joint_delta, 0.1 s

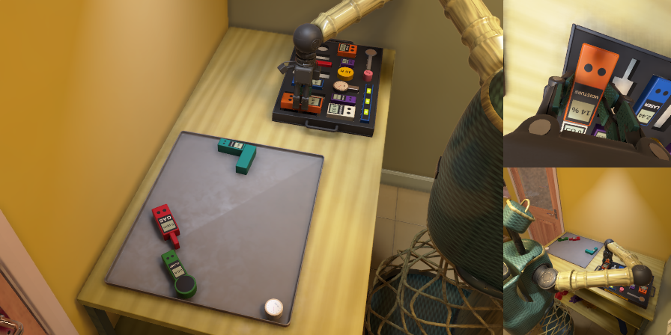R joints 113 59 59 118 96 76 46, 645 -294 877, -1 0 -100, 15 -99 0, 52. Torso joints 579. Base. Camera 326 936 1899, 26 -63 -73, -93 -38 0

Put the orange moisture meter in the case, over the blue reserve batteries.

R499500499500499499500494
